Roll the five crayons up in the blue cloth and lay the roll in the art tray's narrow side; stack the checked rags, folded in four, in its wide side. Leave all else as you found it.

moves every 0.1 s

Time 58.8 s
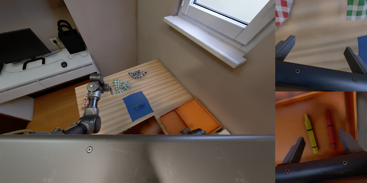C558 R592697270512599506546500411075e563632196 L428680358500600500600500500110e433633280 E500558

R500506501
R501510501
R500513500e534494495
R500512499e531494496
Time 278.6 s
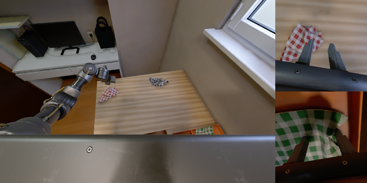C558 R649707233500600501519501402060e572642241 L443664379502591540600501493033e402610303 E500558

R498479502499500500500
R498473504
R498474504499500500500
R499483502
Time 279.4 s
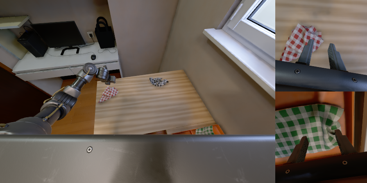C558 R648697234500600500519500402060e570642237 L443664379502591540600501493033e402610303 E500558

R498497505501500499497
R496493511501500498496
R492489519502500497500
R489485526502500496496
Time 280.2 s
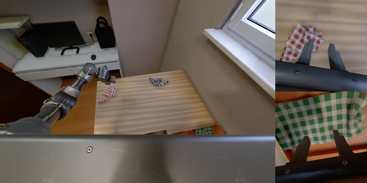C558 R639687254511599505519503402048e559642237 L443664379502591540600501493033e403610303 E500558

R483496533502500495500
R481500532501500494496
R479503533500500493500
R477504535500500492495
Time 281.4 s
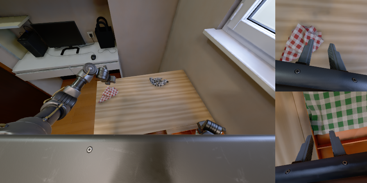C558 R622690279530595506519500402036e580634204 L443664379502591540600501493033e402610303 E500558

hold
R507501503500500503497
R514503506499500506496
R521505510499500510500
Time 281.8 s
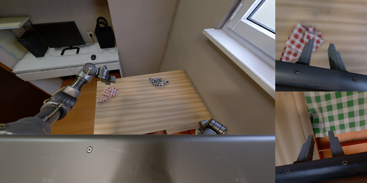C558 R626690281524597505519501402032e571638212 L443663379502591540600501493033e402610303 E500558

R527507513499499511496
R529509513499499512500
R529509511498500511500
R525509508498500509500
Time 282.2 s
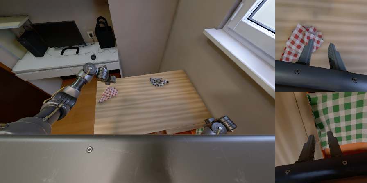C558 R636693285510599504519503402028e569642236 L443664379502592540600500493033e403609303 E500558

R520509506497500507500
R514510504497500506500
R509510503497500504497
R505509502
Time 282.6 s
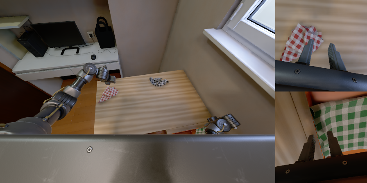C558 R642698287500600500519500402028e577641245 L443664379502591540600501493033e402610303 E500558

R502507501499500501500
R500506500
R500504500
hold
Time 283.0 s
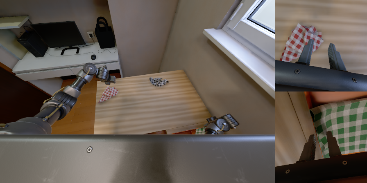C558 R643700288500600500519500402025e577641247 L443664379502591540600501493033e402610303 E500558

R499501500
hold
hold
hold
R501500498
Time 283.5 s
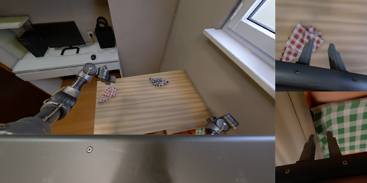C558 R642700288500600500519500402025e577641246 L443664379502591540600501493033e402610303 E500558

R501500496
R501501497
R500502499
hold
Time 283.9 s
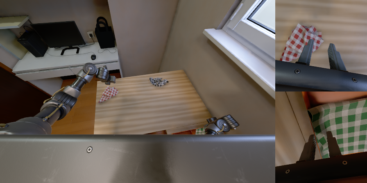C558 R643701287500600500519500402025e577641246 L443664379502591540600500493033e403610303 E500558

R500502500
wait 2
R500501500
R500500499
hold
R500500497
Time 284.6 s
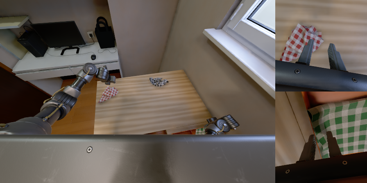C558 R643701287500600500519500402025e577641246 L443664379502591540600501493033e402610303 E500558

R501500496
R501500495
R501500494
R501500494
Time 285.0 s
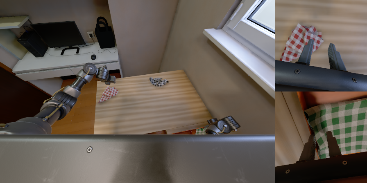C558 R643701285500600500519500402025e577641246 L443664379502591540600501493033e402610303 E500558

R501500495
R501500496
R501500497
hold
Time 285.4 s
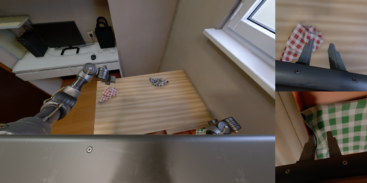C558 R643701283500600500519500402025e576641245 L443664379502591540600501493033e402610303 E500558

hold
hold
R500502500
R500504500
R499505499
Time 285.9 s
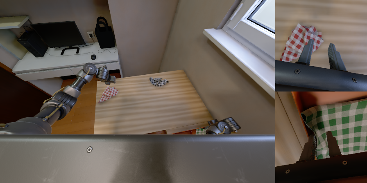C558 R643702283500600500519500402025e576641245 L443664379502591540600501493033e402610303 E500558

R499505499500500500496
R499503500
R500501502
R500500503500500500496
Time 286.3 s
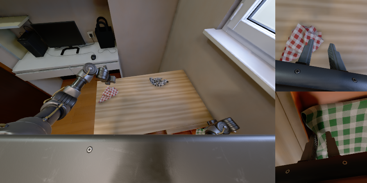C558 R643703283500600500519500402017e576641245 L443664379502591540600501493033e402610303 E500558

R500500503
R499500503500500500496
R499500503
R499500502500500500496
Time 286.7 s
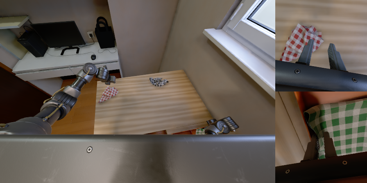C558 R643703284500600500519500402009e576641246 L443664379502591540600501493033e402610303 E500558

R500500502
R500500501500500500497
R500499501
R499499500500500500497
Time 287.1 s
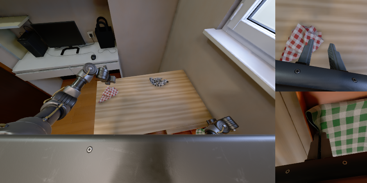C558 R643703285500600500519500402002e576641246 L443664379502591540600501493033e402610303 E500558

hold
R500500500
R500500500500500500506
hold
R500500500
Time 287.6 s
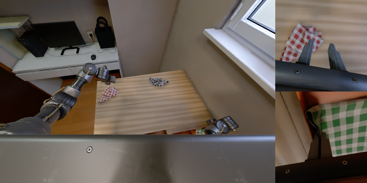C558 R643703285500600500519500402003e576641246 L443664379502591540600501493033e402610303 E500558

hold
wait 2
R501493493501501498500
R502485485501501497500
R503477477502501497500
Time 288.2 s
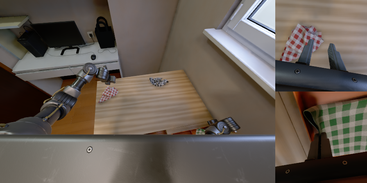C558 R643700282502600501518500402003e575642244 L443664379502592540600501493033e402610303 E500558

R504472472502501497500
R504470470501501496500
R504471470501501495500
R504472470501501495500
